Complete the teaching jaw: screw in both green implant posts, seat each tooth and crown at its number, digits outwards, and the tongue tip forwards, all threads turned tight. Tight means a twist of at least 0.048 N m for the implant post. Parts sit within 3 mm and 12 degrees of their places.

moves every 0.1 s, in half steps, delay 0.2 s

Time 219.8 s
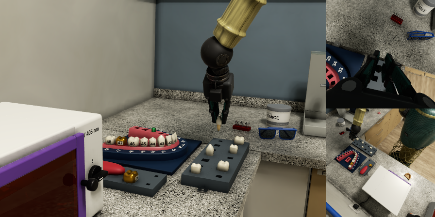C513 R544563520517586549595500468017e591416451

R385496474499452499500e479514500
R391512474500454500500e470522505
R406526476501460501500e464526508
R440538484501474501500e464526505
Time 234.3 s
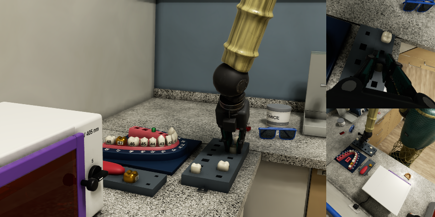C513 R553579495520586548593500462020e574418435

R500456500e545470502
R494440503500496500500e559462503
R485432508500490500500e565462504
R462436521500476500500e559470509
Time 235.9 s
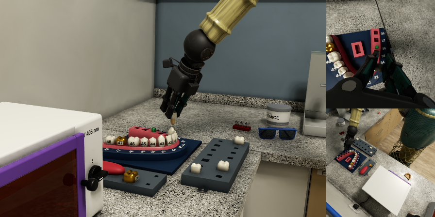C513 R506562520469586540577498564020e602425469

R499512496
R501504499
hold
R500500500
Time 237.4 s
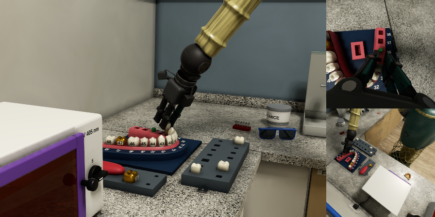C513 R503571521466586538573499568020e595430470

hold
hold
hold
R500502500
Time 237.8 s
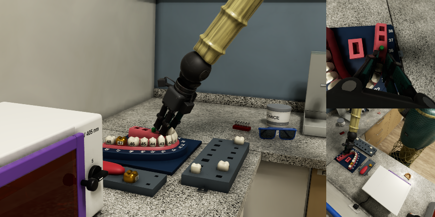C513 R503576521466586538573499568020e592432471

R500502500500500500511
hold
hold
hold
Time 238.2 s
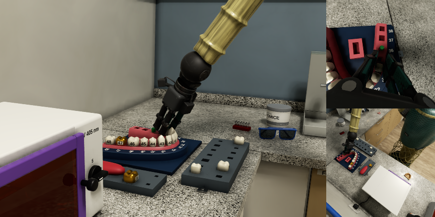C513 R503576521465586538573499568031e592432471

hold
R499492499
R499484499
R500474500
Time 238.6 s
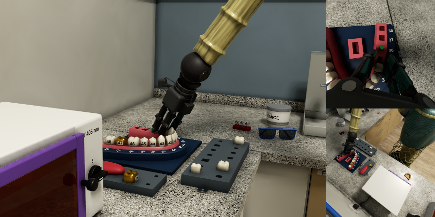C513 R503576521466586538573499568031e592432471

R502464496500502500500
R509452474500512500500
R517446447500526500500
R524462416500542500500e467442406
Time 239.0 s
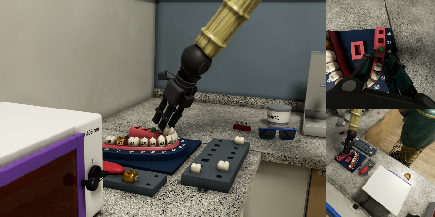C513 R503570521466586538574499567031e595429470

R531488394500554500500e444452389
R538502383500562497500
R541504378500566497500
R542502373499568499500e450480400
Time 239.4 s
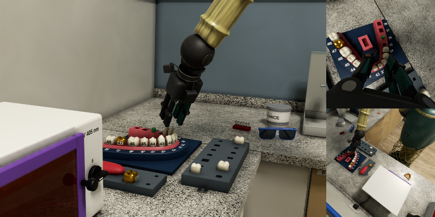C513 R509563502480586547592500539031e589418451

R542502373499568499500e461488417
R539506376499566499500e466494429
R538512383499562499500e467500439
R529522412500546497500e467510460
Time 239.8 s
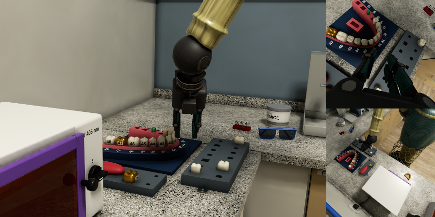C513 R517563475505586551600500490031e577412428

R517534450500526497500e464520481
R507534481499512499500
R502520496
R500506497
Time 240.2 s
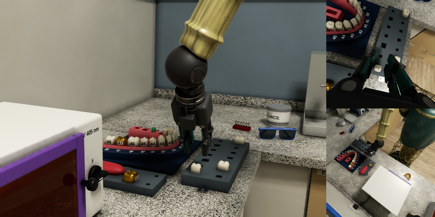C513 R522569459520585548593500463031e570414418

R500500497
hold
hold
hold
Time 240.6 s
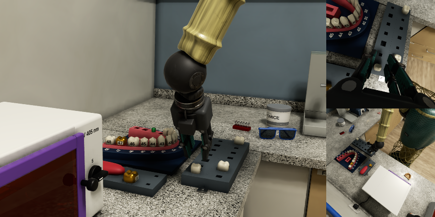C513 R522570458520585548592500462031e568415418

R501508499499500501500
R501518499
R501528499
R499532499e476520500
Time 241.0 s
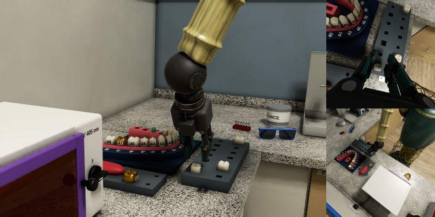C513 R522572458520586547592500462031e567416418

R499530499
R500522500
R501512499
hold
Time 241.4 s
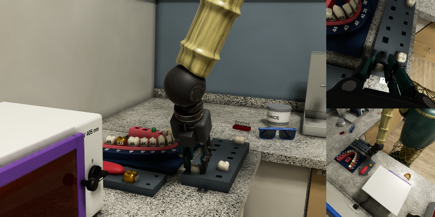C513 R522578458520586547593500462031e563420418

hold
R500500500500500500469
hold
hold
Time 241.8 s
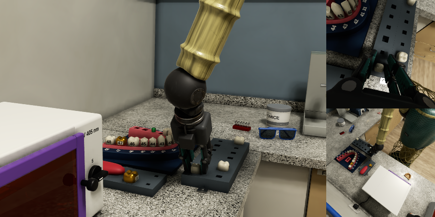C513 R522579458519586547592500462031e561420417

hold
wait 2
R500494500
R500484500
R500470500
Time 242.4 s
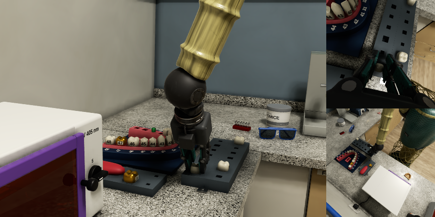C513 R522579458519586547592500462022e561420417

R501456501e536474510
R498440507500496500500e550466517
R493432517500490500500e556462517
R484436542500478500500
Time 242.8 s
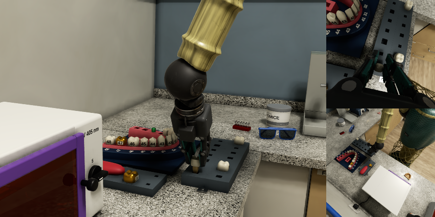C513 R522573458519586547593500462022e566417418

R475450568500466500500
R465474590500452500500e541496557
R459492604500444500500e533508570
R459500610501442501500e533514575
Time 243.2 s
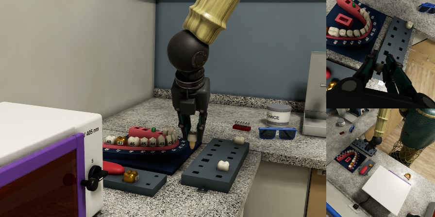C513 R519559467512586549597500477022e578410423

R460498608501442501500e537518583
R459498607501440501500e542524589
R459500610501440501500e550534600
R459500607501440501500e560544612
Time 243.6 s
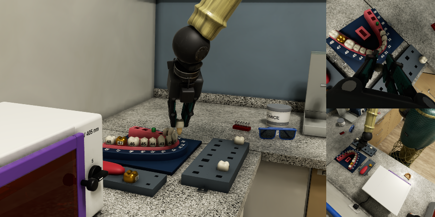C513 R511558490491586550598499519022e587413441

R460502605501442501500e569556618
R464516594503450503500e559570614
R470532578501458504500e543576599
R480542547500474503500e517556560
